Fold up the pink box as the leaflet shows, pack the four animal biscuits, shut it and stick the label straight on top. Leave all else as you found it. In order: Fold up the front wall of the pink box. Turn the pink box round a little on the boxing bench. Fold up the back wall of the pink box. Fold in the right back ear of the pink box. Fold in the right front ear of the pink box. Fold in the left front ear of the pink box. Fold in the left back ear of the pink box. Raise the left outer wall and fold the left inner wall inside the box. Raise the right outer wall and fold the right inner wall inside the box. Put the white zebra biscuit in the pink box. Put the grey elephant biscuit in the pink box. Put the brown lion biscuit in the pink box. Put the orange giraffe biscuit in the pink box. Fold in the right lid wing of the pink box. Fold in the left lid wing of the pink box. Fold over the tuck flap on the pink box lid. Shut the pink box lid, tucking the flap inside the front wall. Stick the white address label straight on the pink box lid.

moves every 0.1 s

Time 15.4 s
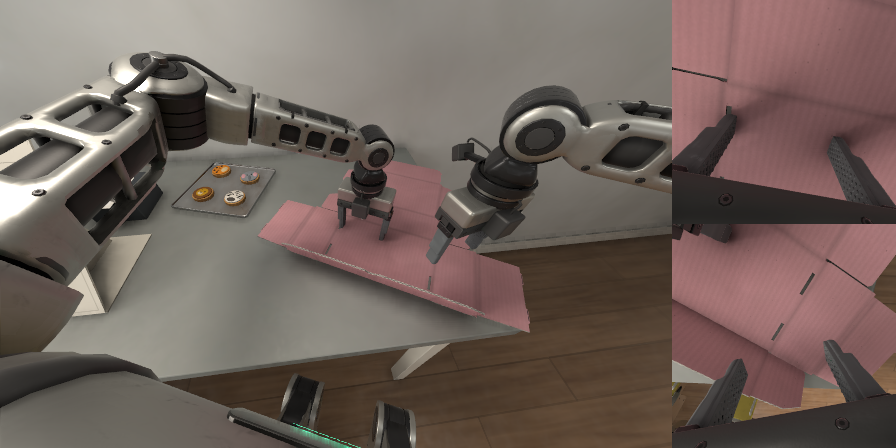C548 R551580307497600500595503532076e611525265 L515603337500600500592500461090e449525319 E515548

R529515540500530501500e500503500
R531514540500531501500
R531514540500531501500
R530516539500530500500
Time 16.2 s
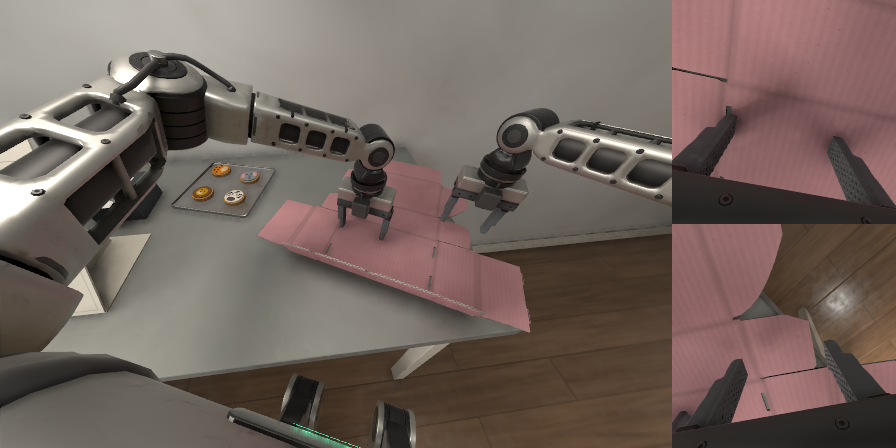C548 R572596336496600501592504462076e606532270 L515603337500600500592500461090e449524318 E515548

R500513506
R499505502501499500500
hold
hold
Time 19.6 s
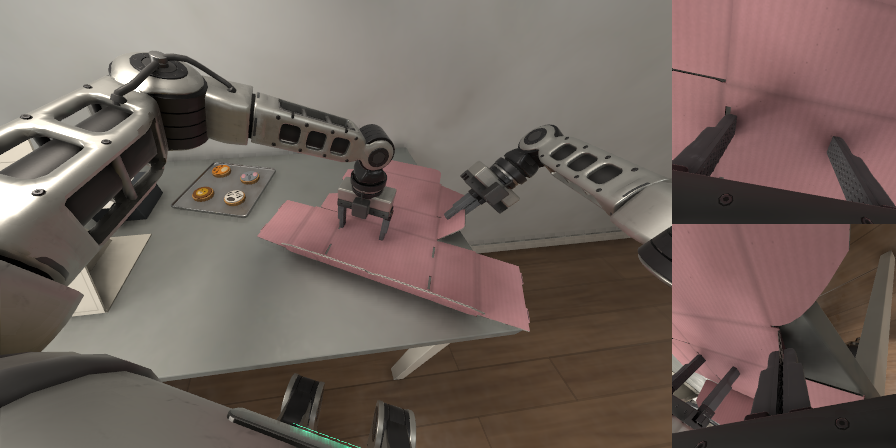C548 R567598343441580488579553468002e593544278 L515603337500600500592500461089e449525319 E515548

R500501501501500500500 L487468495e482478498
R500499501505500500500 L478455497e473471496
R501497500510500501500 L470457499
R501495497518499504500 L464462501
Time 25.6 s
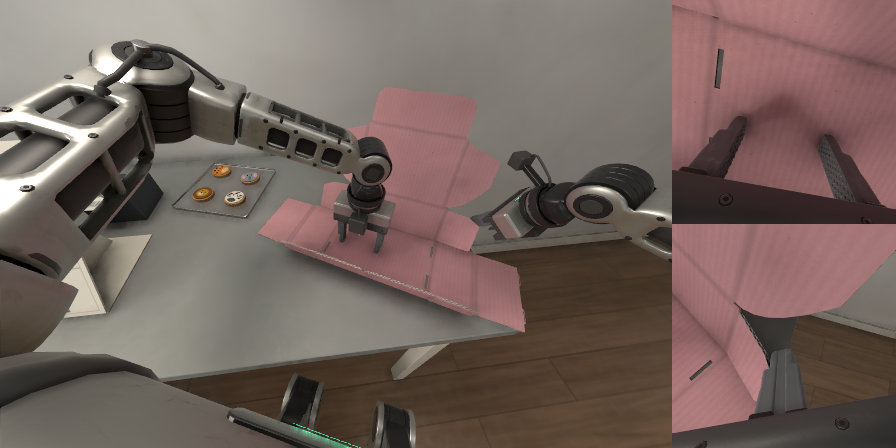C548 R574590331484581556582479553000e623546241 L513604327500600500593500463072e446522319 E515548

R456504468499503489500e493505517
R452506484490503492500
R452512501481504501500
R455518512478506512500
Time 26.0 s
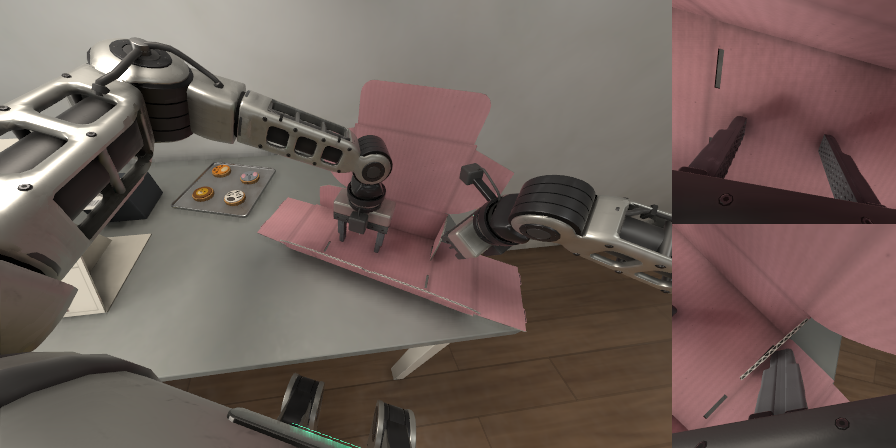C548 R555592323495588547583477551000e616548254 L513603327500600500593500463072e446522318 E515548

R466521523482510522500
R477521528489513525500
R489515521495510517500
R497506508499502504500
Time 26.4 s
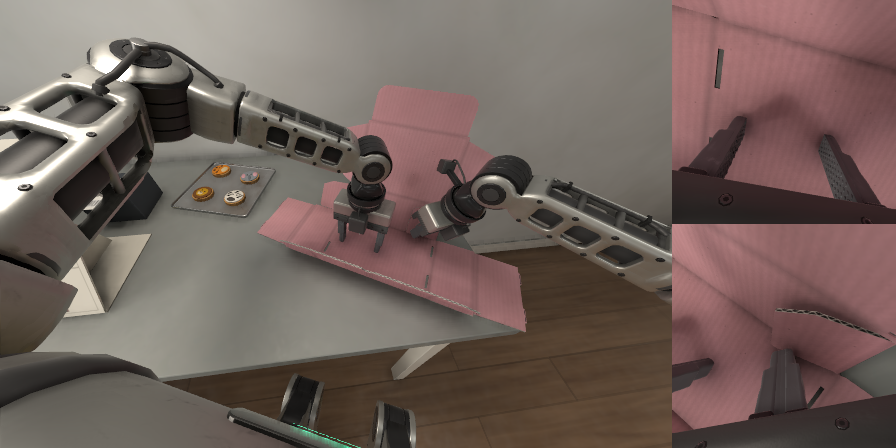C548 R544599332474591533591512539000e608555262 L513603327500600500593500463072e446522318 E515548

R507492489503493490500
R517482474507487479500
R529479474515488477500
R537482482520491481500
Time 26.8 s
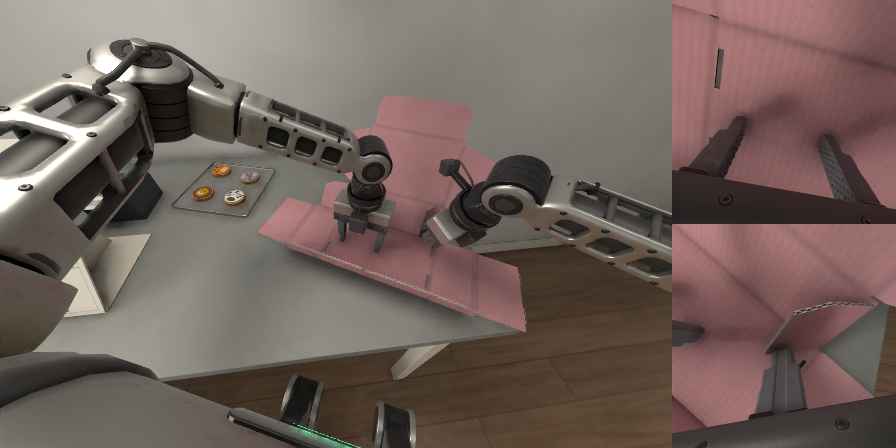C548 R551593324491591541585485551000e613550258 L513603327500600500593500463072e447522318 E515548

R540486492520495493500e529488454
R534490496514498503500
R513492483500504507500
R490492467486510507500
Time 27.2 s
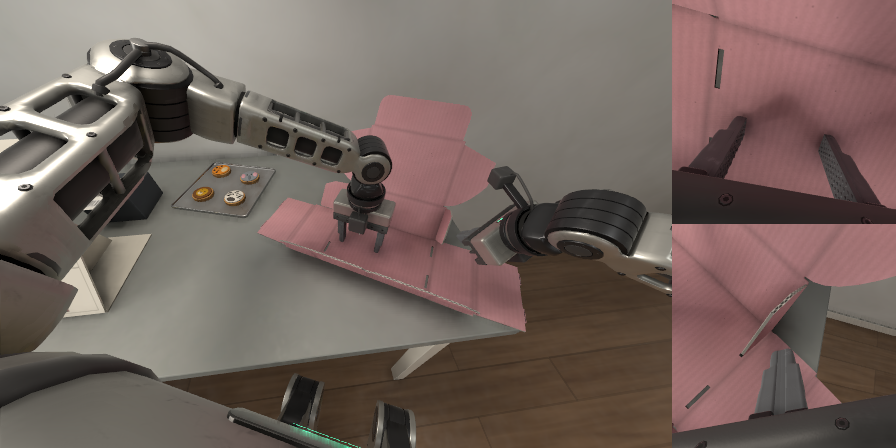C548 R563588319492582557583475549000e623545241 L513603327500600500593500463072e446522318 E515548

R479492458477514507500
R478492456474515508500
R480492455473515508500
R481492454472515508500e494493516
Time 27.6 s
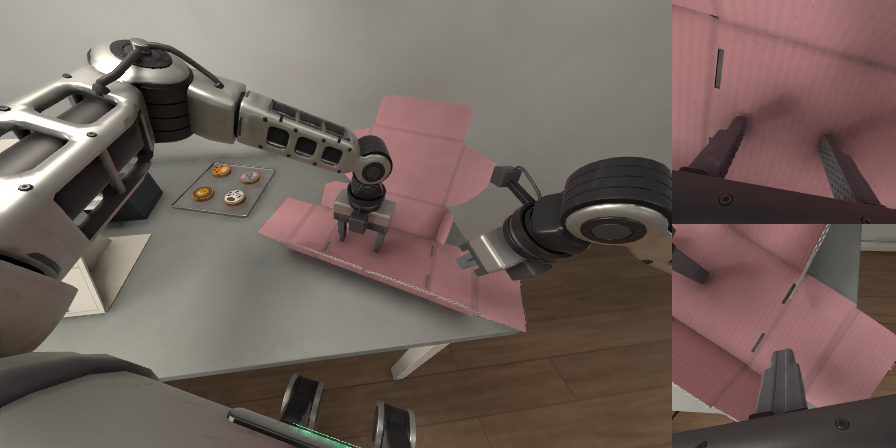C548 R555584300490596528594499535000e621544248 L513603327500600500593500463072e446522318 E515548

R484492453472516508500
R487494453473515508500
R492507458475514507500
R495522465479512506500
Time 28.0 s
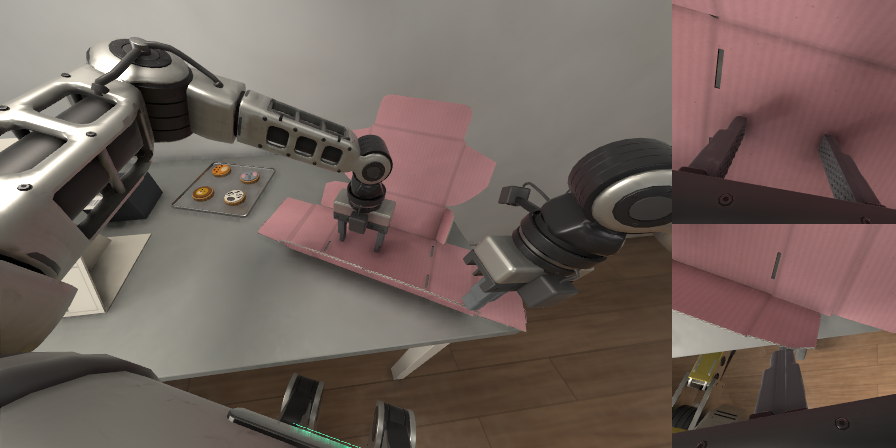C548 R550583281482598493598519510000e620543248 L513603327500600500593500463072e446522318 E515548

R497527477487507504500
R500524491495502501500
R508511513502500498500
R517499532505500497500
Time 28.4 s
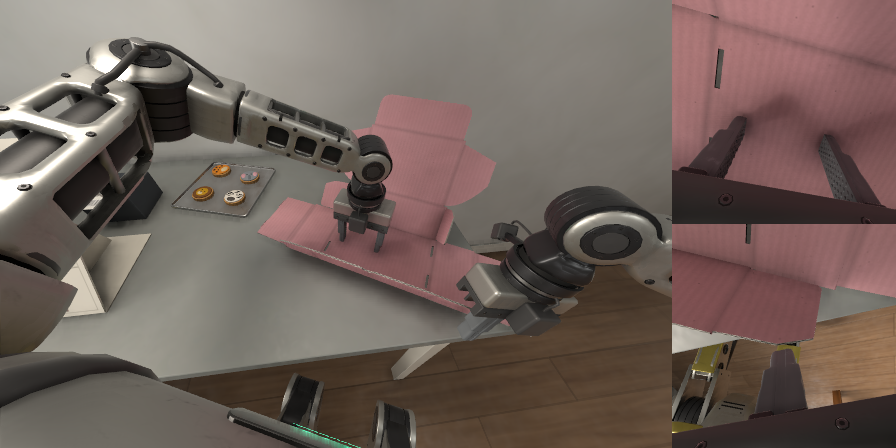C548 R550592277479597485598521501000e621547245 L513603327500600500593500463072e446522318 E515548

R517495542506500497500
R511499546506500497500
R495504548507501498500
R479508547508501500500
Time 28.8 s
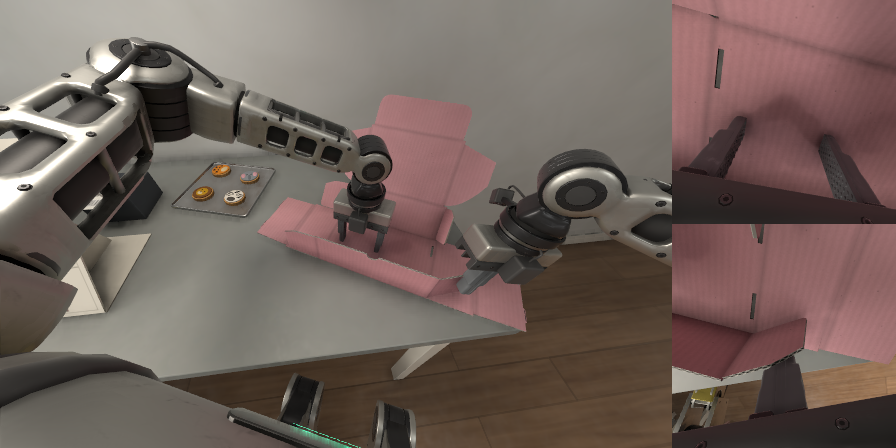C548 R554591295483598494598517503000e617547252 L513603327500600500593500463072e446522318 E515548

R467513537511501504500e484509522
R462516524514501508500
R459519507512501510500
R462516494507500509500
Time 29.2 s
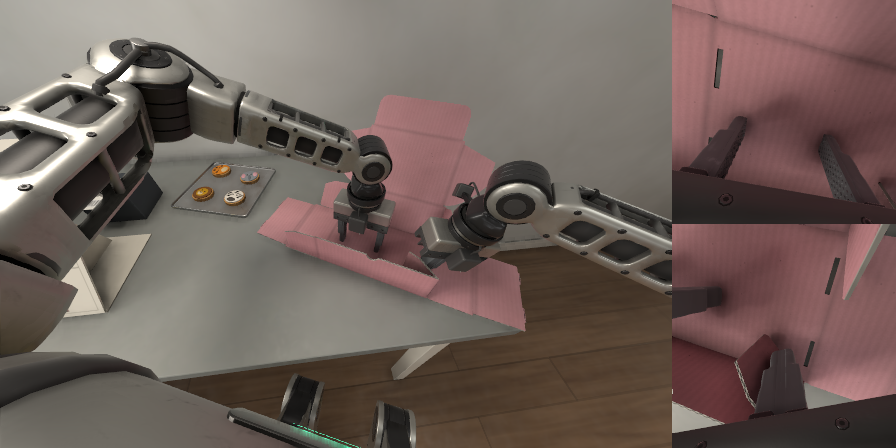C548 R541596306475597509597524505000e611552258 L513603327500600500593500463071e446522318 E515548

R475510492503500506500
R492504497
R515495505499500497500
R534488510496500493500
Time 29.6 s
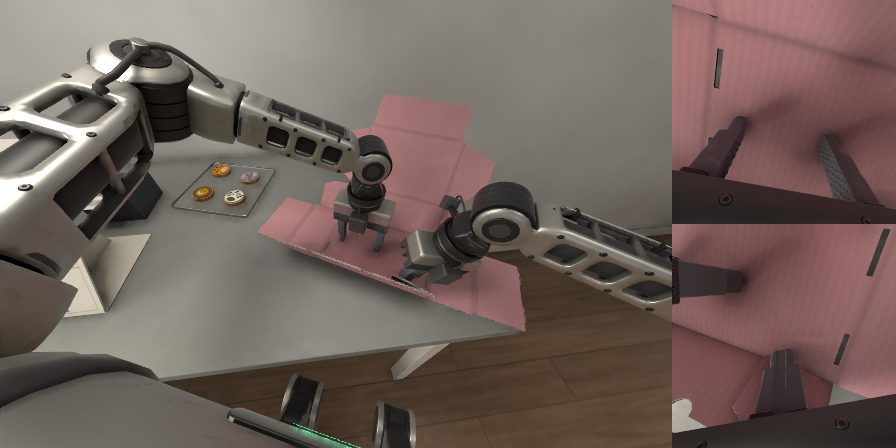C548 R533599303469594513595530506000e611555258 L513603327500600500593500463071e446522318 E515548

R541484503490500490500
R539484490485499490500
R534485480487498494500
R529488476491499498500
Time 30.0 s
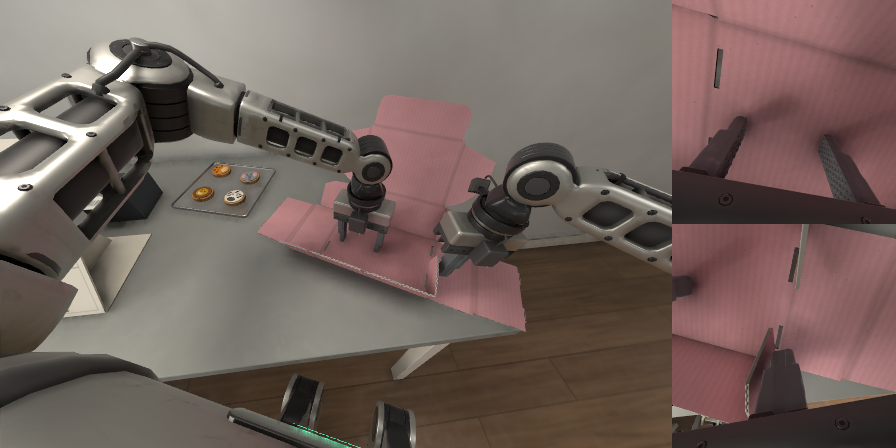C548 R551592301482598497598518503000e615547256 L513603327500600500593500463071e446522318 E515548

R518494483
hold
R500501500499500500500
hold
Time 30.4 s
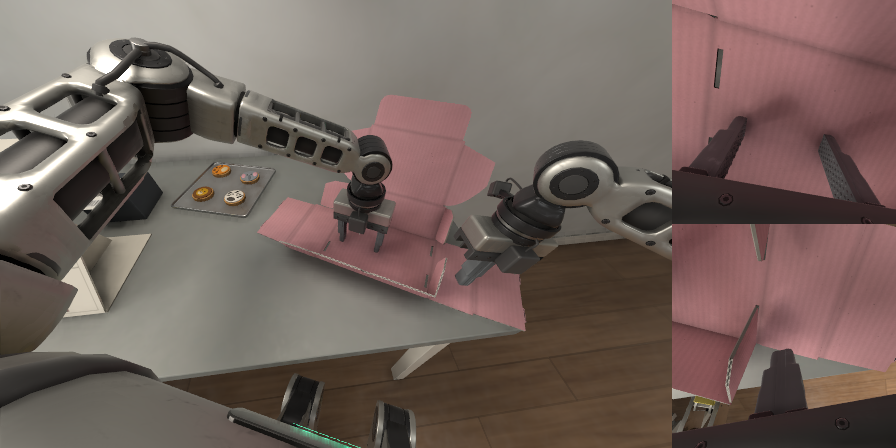C548 R555590297483598493598518503000e617546252 L513603327500600500593500463071e446522318 E515548

hold
R501483514500506497540 L500485500497505499500
R500466527501512495540e489481524 L500460500493510498500
R489464533501515493540 L500442501490516496500
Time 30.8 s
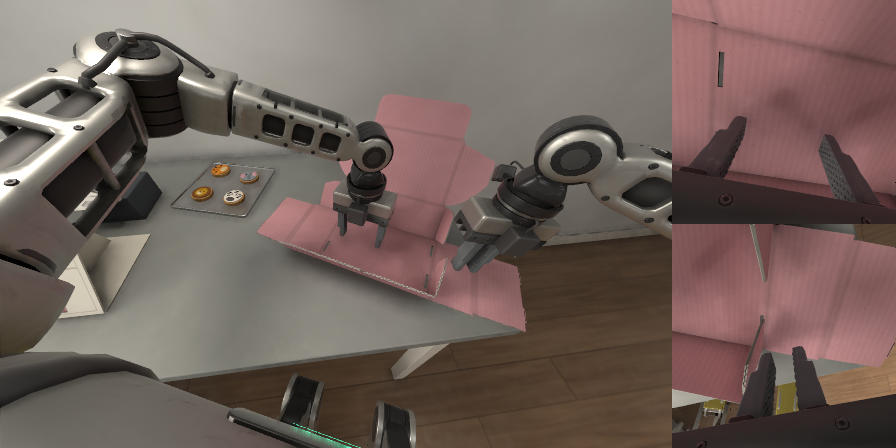C548 R555583302486599495599514494034e615542257 L513596327501600495590497456072e444519317 E515548

R477474532501515493538 L497442503488521496460
R466487531501515493500 L486455515487523495460
R461499527502515493500 L473471528487521495460
R465517520502514494500 L464487538491515497464e488504499
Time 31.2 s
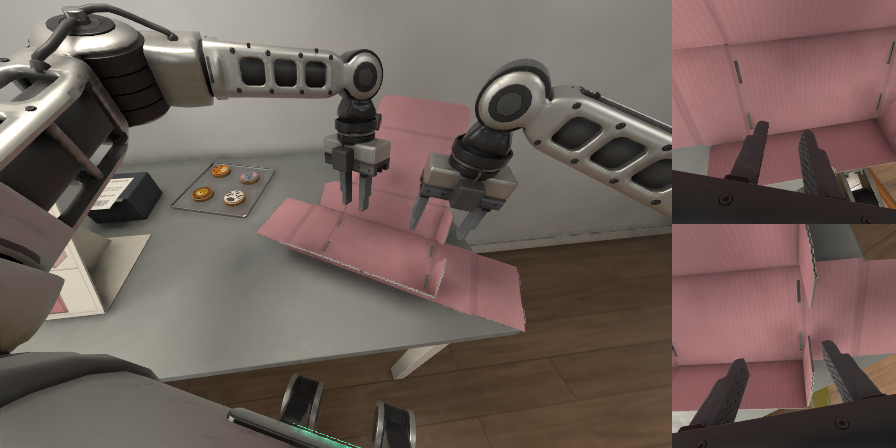C548 R542576315495600498596504472072e601538274 L507576333504597477572481433027e439517317 E515548

R475534514501512495500 L460496540496508499500e489502499
R487546507501508497500 L455497534499503500500e482501498
R495549502 L450494523e472499495
R500542500 L449488503e459495489
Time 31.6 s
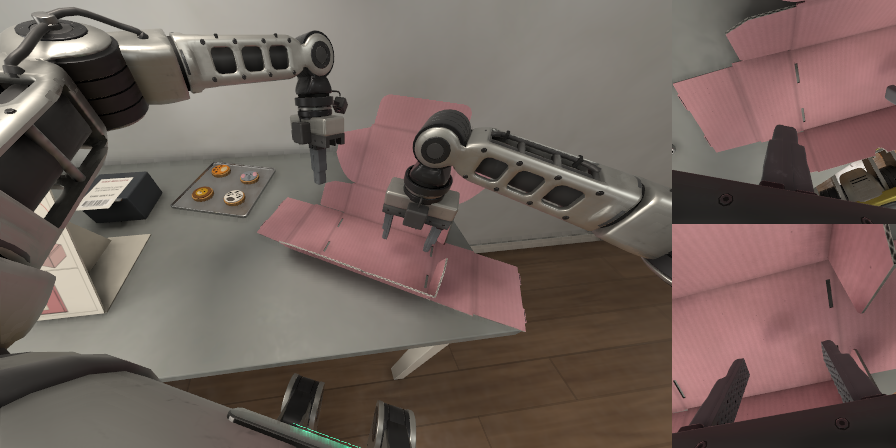C548 R535593318500600500592499460072e593545278 L488574347504596472566477429000e430517316 E515548

R501531500 L453483482e452493484
R500523499 L459480467e451491479
R500519499 L465482458e452494475
R500511500 L472492451e458498475
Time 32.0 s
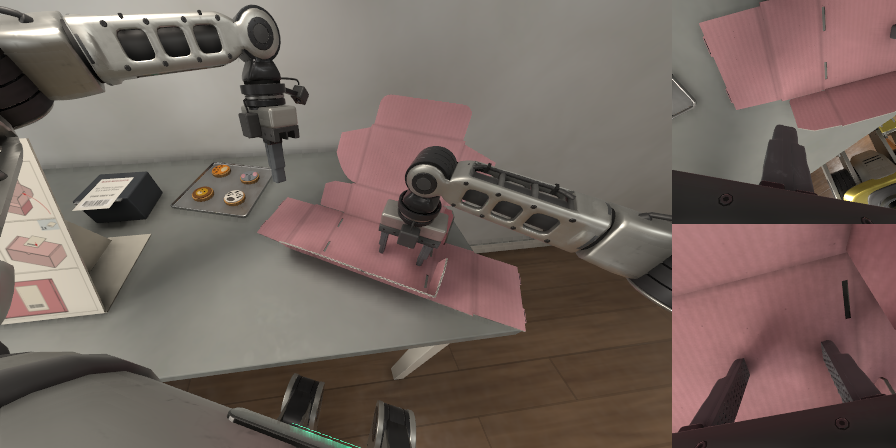C548 R535603319500600500592500461071e593550276 L470566335504596473566478429000e410514307 E515548

L480506449e464503476
R501509500 L491524453
L501538459
L510547467
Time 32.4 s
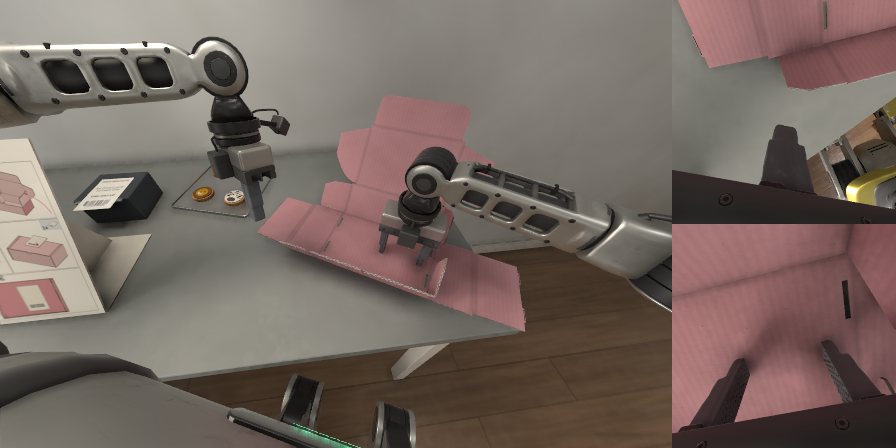C548 R535603319500600500592500461071e593550277 L465575315503596474566478429000e398518299 E515548

L514549475
L514542484
L512530493
L511512514503500499500e510501508
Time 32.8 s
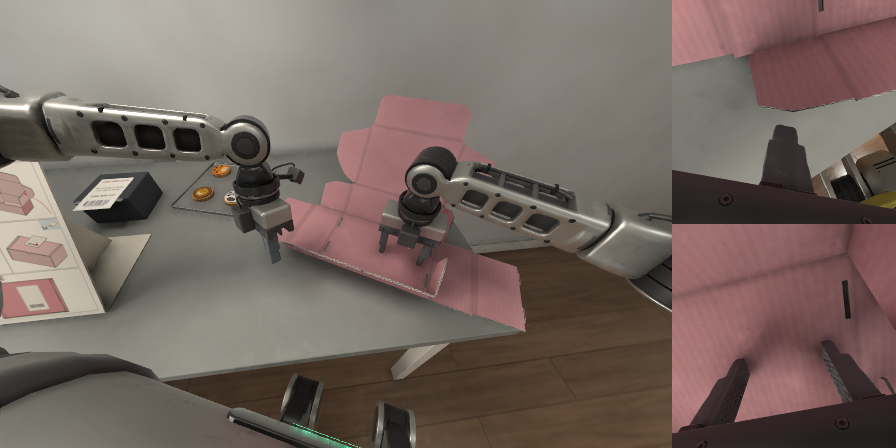C548 R535603319500600500592500461071e593550277 L470592307503596473566478429000e401524303 E515548

L512498534506499498500e514494509
L518493542506499497500
L526496540506500497500
L539503530506500496500
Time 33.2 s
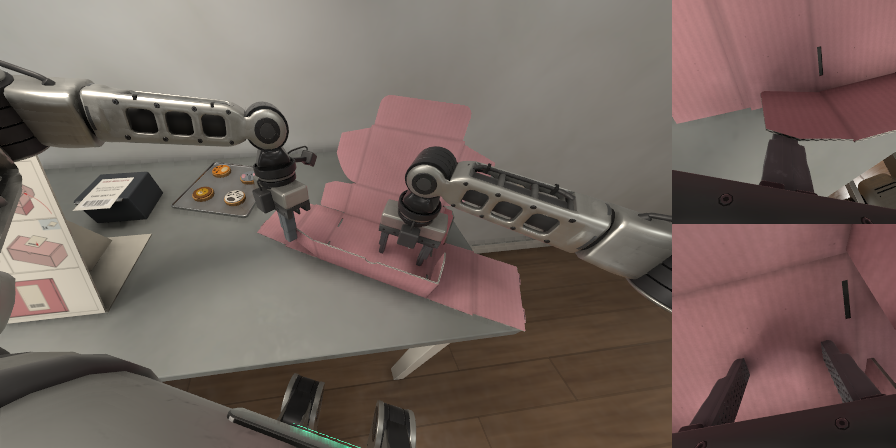C548 R535603319500600500592500461071e593550277 L478591323507598481566482428000e408523308 E515548

L549508518505499495500
L550513502505499489500e522507511
L544516489504499483500e508513504
L532517476501499484500e499514500
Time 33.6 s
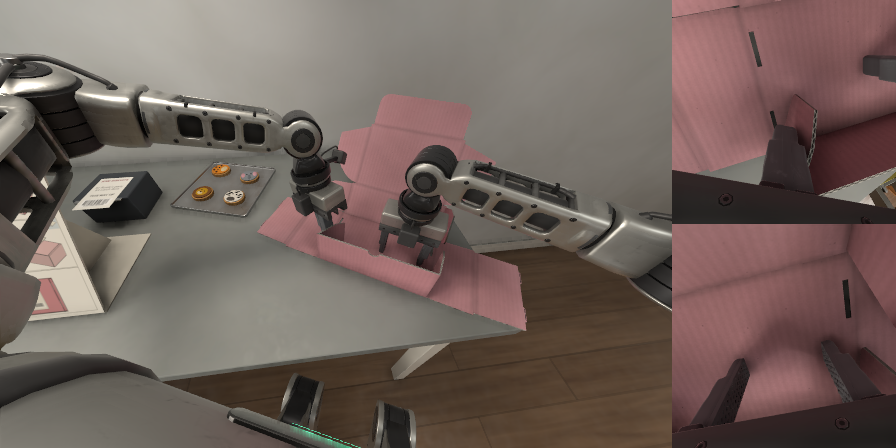C548 R535603319500600500592500461072e593550277 L495594326518598488565479427000e418526313 E515548

L522516470498499489500
L511511477498500494500
L503504492499500499500
L493495515501500503500
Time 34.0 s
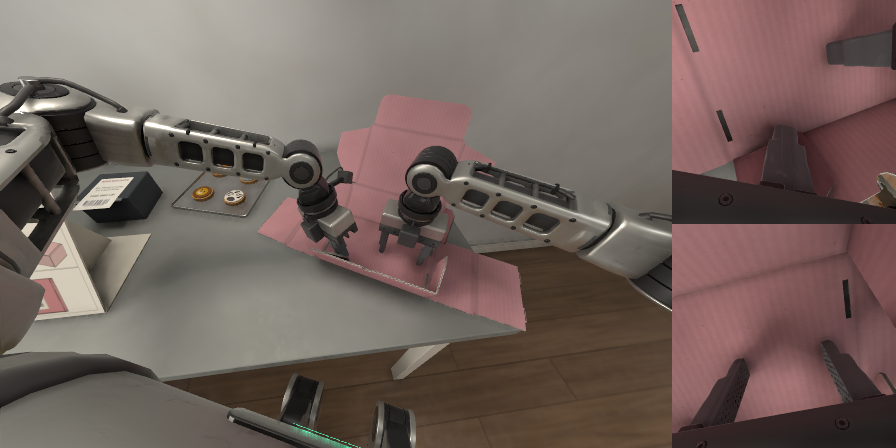C548 R535603319500600500592500461072e593550277 L503599316531594487562470428000e417529313 E515548

L484487531502500508500
L473483531500501513500
L466483521497502517500
L462486511496501514500
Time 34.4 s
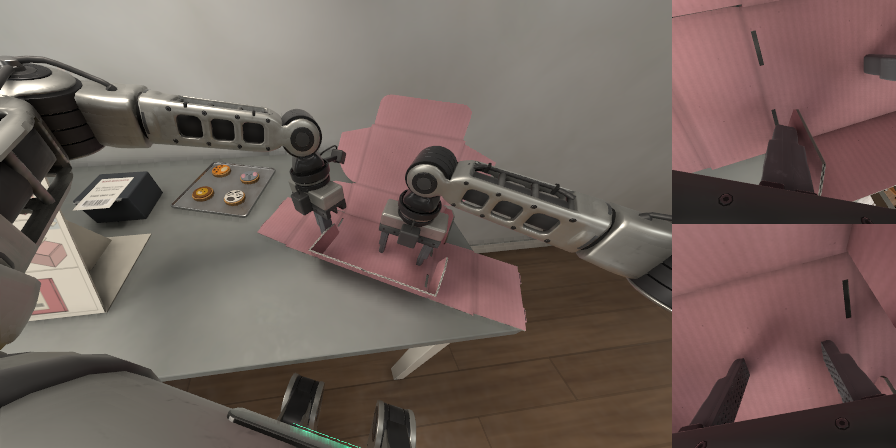C548 R535603319500600500592500461072e593550277 L493593327515598487565480427000e418524313 E515548

L462489508497502507500e482491491
L470494525505509496500e474497487
L482498547514516487500e475505487
L493502559519519483500e483510491
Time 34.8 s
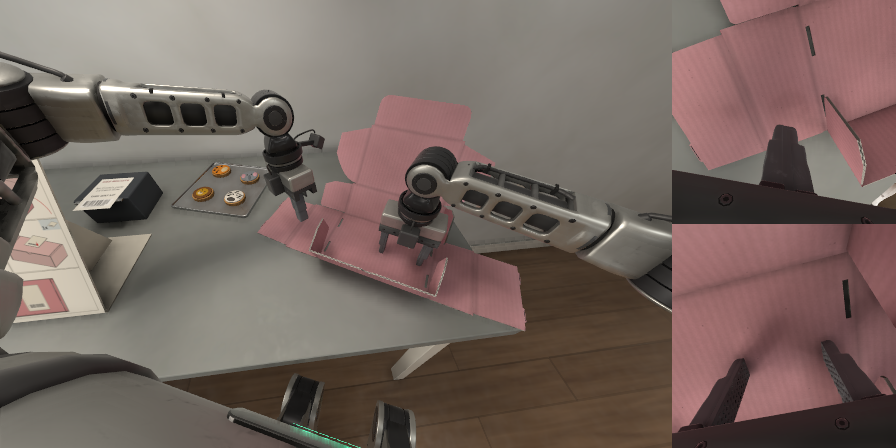C548 R535603319500600500592500461072e593550277 L481590334514598489558483421000e409524308 E515548

L500504561520520482500e489513494
L508506560521520481500e496518499
L515507559520519481500e505521503
L521509558517516484500e519523510
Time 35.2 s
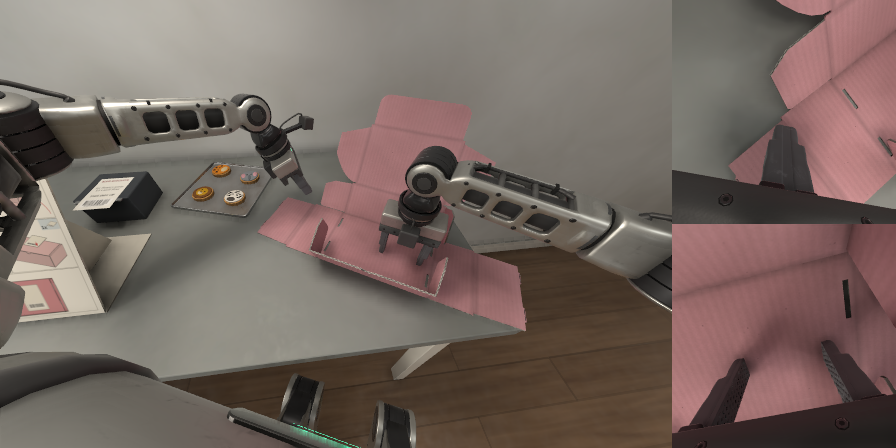C548 R535603319500600500592500461072e593550277 L482591363543589511526500404000e407530307 E515548

L524509555514513488500e530524514
L521509544508507493500e534517515
L519507530
L529503508
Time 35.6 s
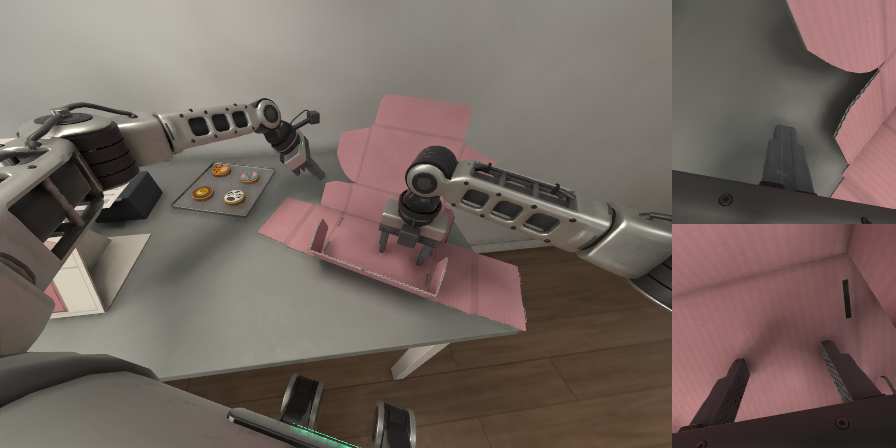C548 R535603319500600500592500461072e593550277 L490594381555582516515510402000e421538313 E515548

L535500487501500500500
L515495471503499502500
L488490463505498503500e461480486
L481490458510496503500
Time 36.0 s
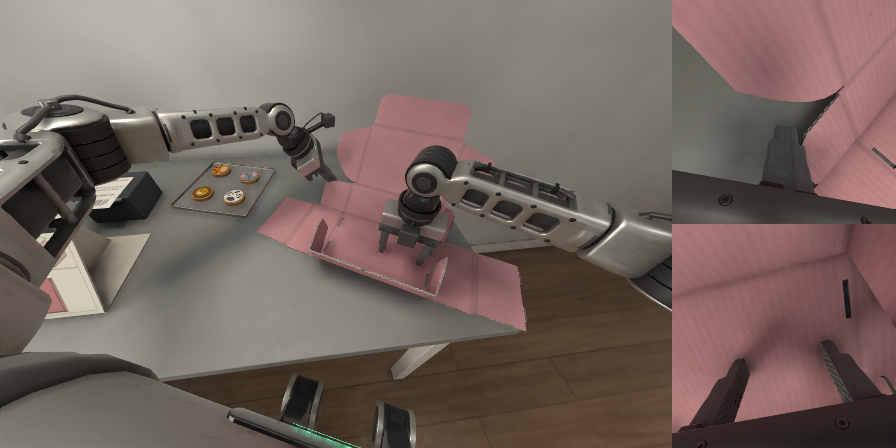C548 R535603319500600500592500461072e593550277 L496592371553582521516515402000e415534312 E515548

L489493454513496502500
L504502449508497505500e481487489
L520509449500498511500e510487506
L530509461490497513500
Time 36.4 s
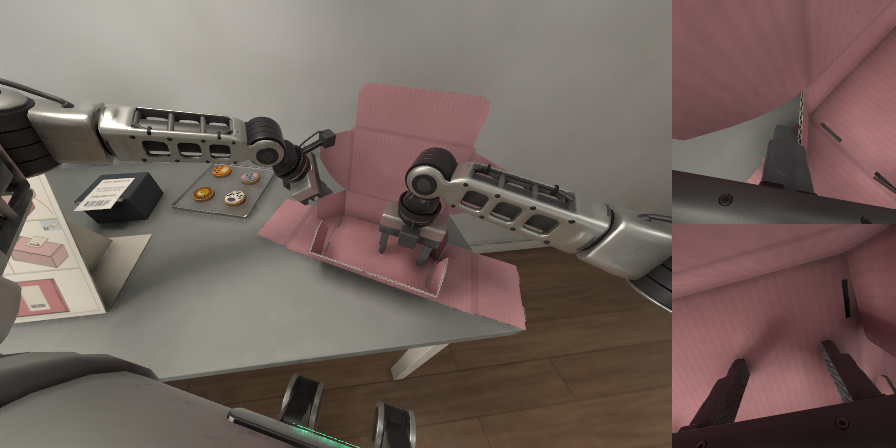C548 R535604319500600500592500461072e593550277 L497590352544583535520529406000e407527307 E515548

L537515471479495511500
L540521484473492502500
L540524496472487493500
L528520504480488491500
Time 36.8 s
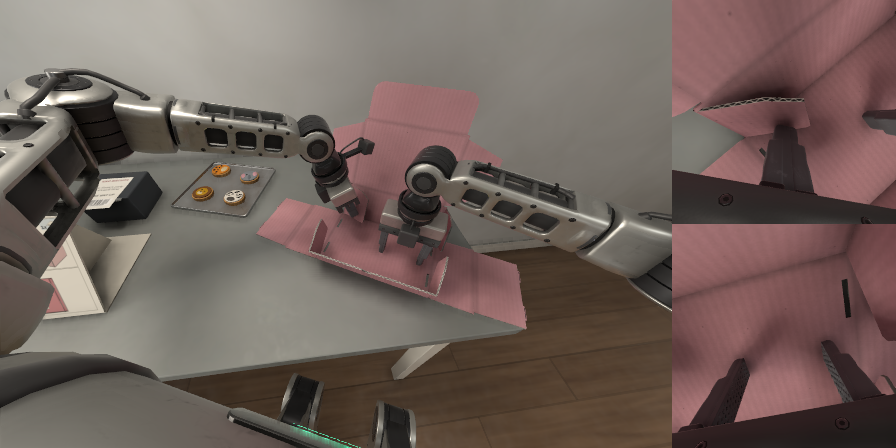C548 R535603319500600500592500461072e593550277 L512597344538592509531497405000e425530316 E515548

L515512504491495495500
L495498500504504502500
L476483495516512509500
L464477501525513508500e467472489
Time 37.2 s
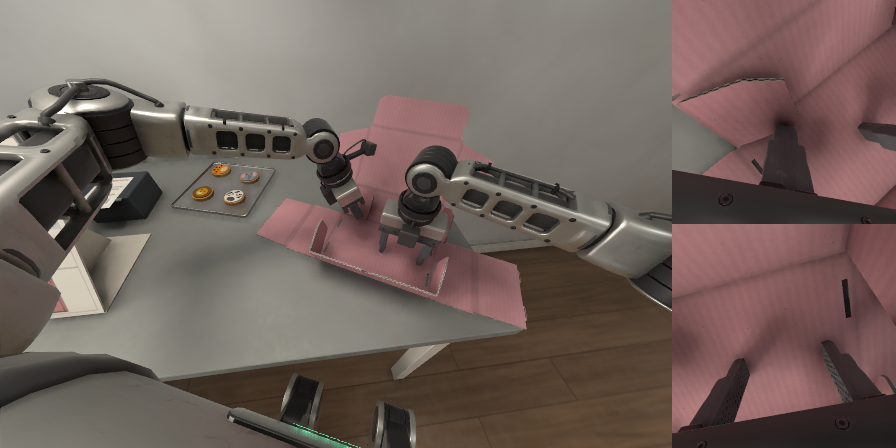C548 R535603319500600500592500461072e593550277 L511596344537592510527500404000e424529315 E515548

L461480512528509501500
L465485521522506493500
L472489525512504487500
L482494521505502488500
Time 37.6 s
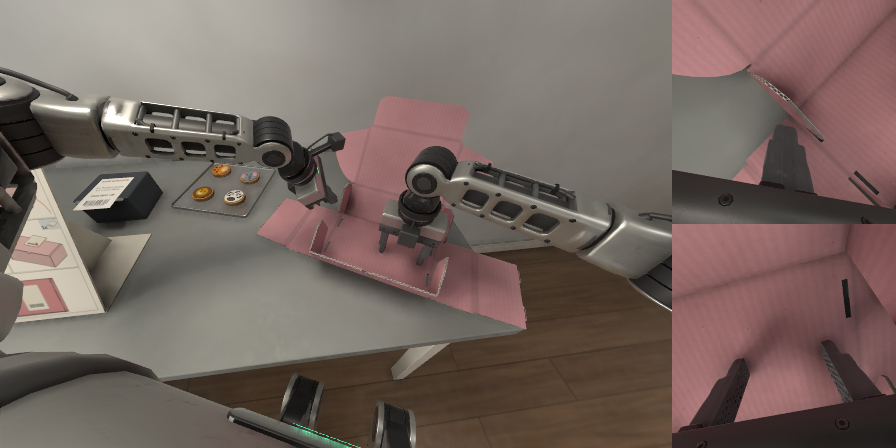C548 R535603319500600500592500461072e593550277 L496589351546582534519529406000e406526307 E515548

L492498511
L499500504500500498500
hold
hold
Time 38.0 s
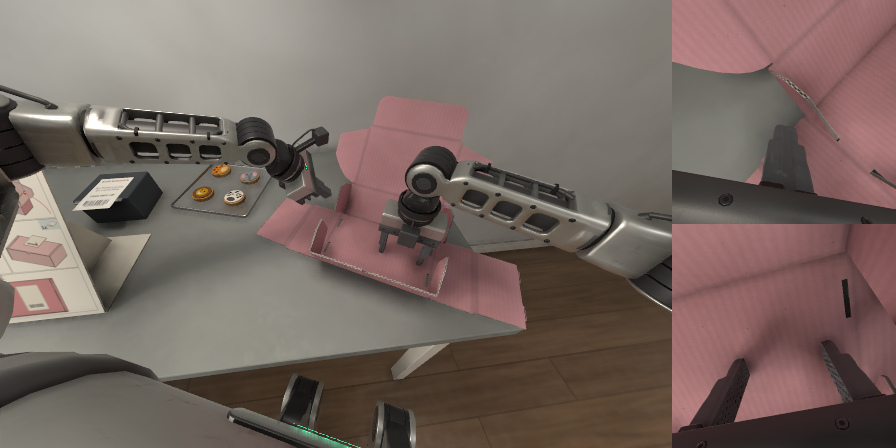C548 R535603319500600500592500461072e593550277 L494588353551579536520529407000e403528305 E515548

hold
L481504502492487504500
R501510500 L460508503484475508500e492492494
L451509503481470509500e494491495
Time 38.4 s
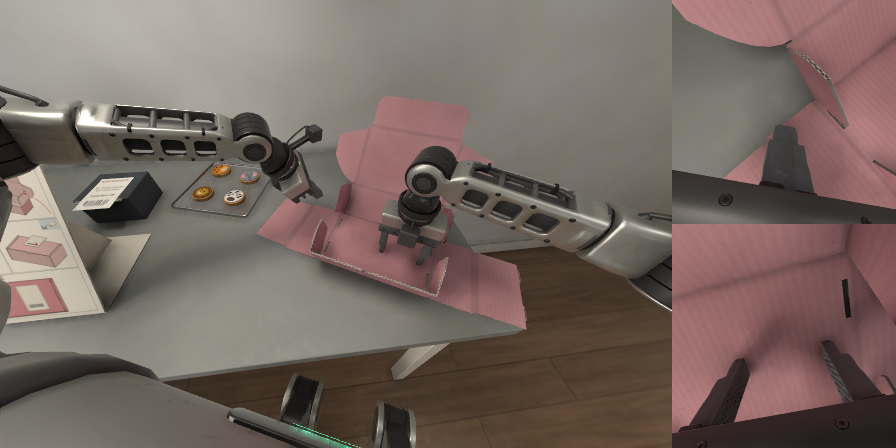C548 R535603319500600500592500461072e593550277 L486589354540585534536520409000e401526303 E515548

L451509503481469509500e494493495
L452509503481469509500e498496498
L453510502481470509500e499499499
L456515500481470509500e503498502
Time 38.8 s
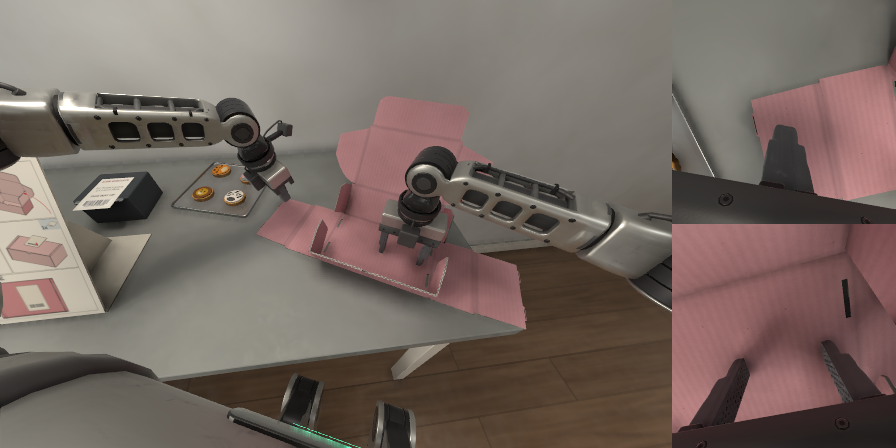C548 R535603319500600500592500461072e593550277 L465593354515597521572504431000e400524302 E515548

L461521496482471509500
L476522494485476507500
L491522493489483505500
L500517495494491503500
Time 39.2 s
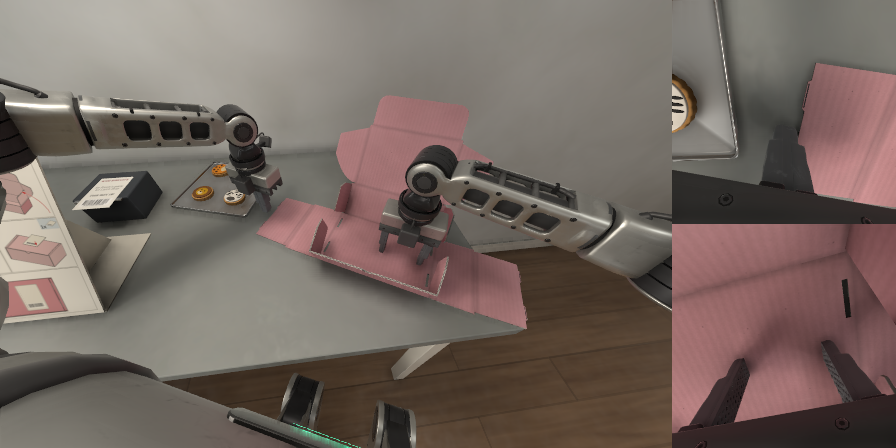C548 R535603319500600500592500461072e593550277 L454601352501600502592500460000e403525304 E515548

L502512498
L504506499
L505503499
L506500499
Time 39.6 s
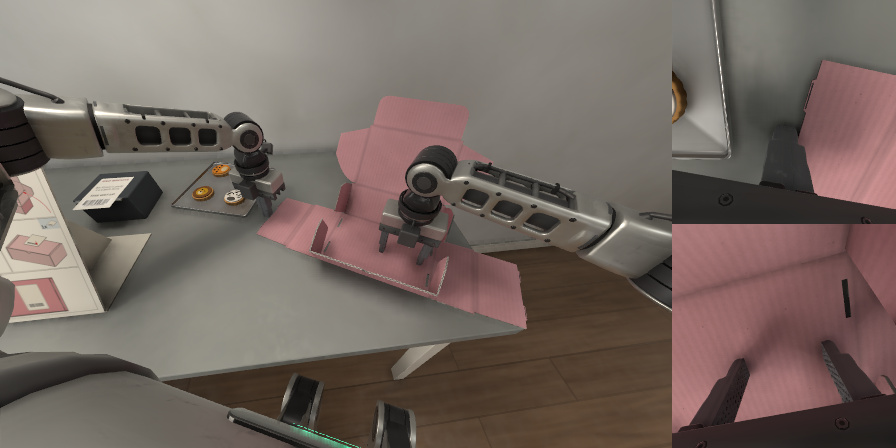C548 R535603319500600500592500461072e593550277 L455604351500600500593500463000e404526305 E515548

L504496499
L500496502
L498500502
L497505502
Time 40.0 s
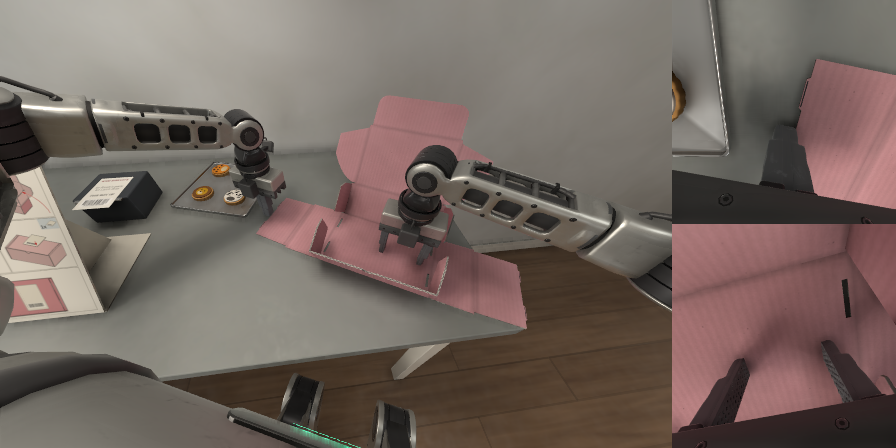C548 R535603319500600500592500461072e593550277 L455602351500600500593500462000e404526305 E515548

L499508501
L503506500
L505504499
L506502499
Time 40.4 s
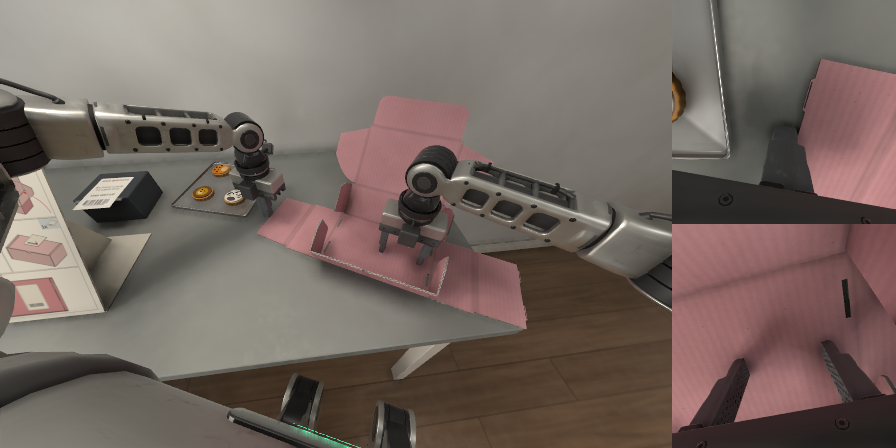C548 R535603319500600500592500461072e593550277 L455604351499600500593501463000e404527305 E515548

L505499499
L503496500
L503491500
L504486500
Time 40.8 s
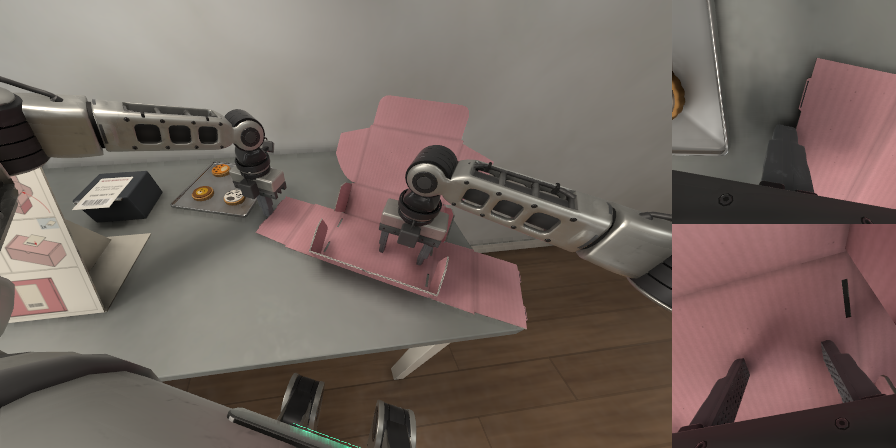C548 R535603319500600500592500461072e593550277 L455602351499600500593501463000e404526305 E515548

L505482499
L509479498
L513477496e503487501
L520478493
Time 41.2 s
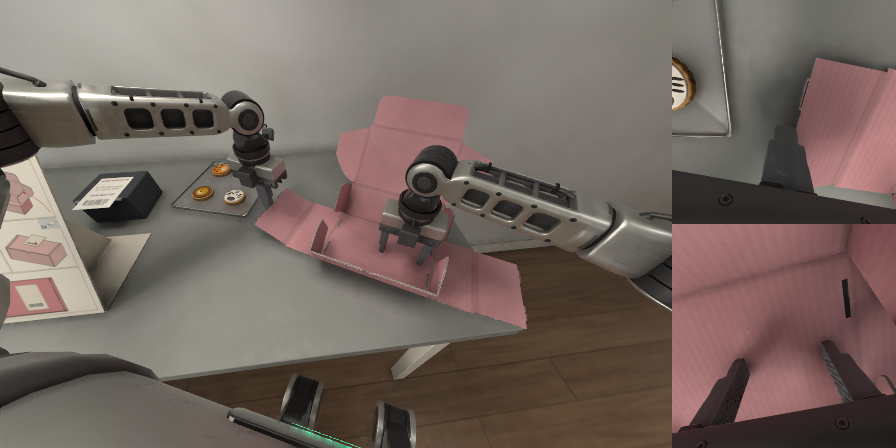C548 R535603319500600500592500461072e594550277 L458593350499600500593501463000e404523305 E515548

L527482490
L535491487
L537501486
L511510497
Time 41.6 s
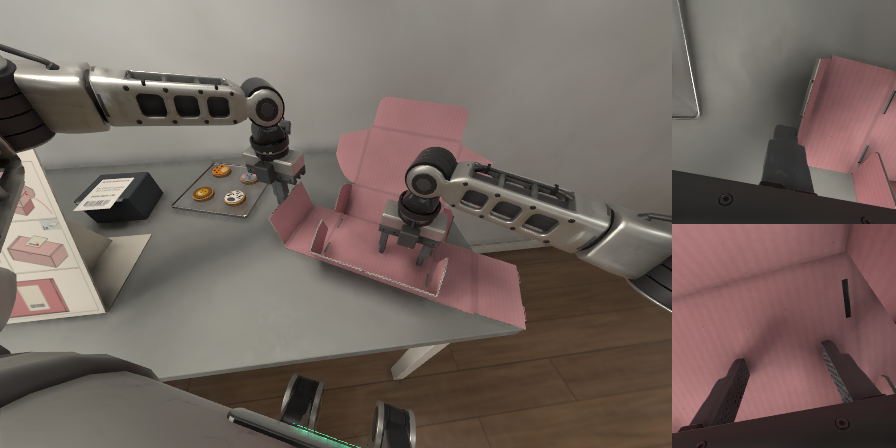C548 R535604319500600500592500461072e593550277 L470589345499600500593501462000e410520308 E515548

R501508500 L480513509
R502497501 L464518515
R503484501499498500500 L464520515
R503472502500488500500 L477513510e492503495
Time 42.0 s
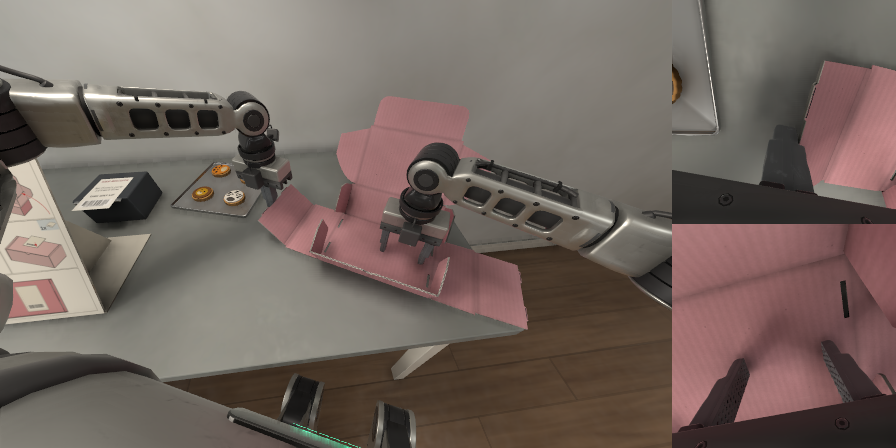C548 R535601319500600499592500462072e593549276 L459595349500600500593500462000e404524305 E515548

R502467502500477500500
R503469502500467500500
R503470502500462501534
R506470501500460500500e503479502 L500501500
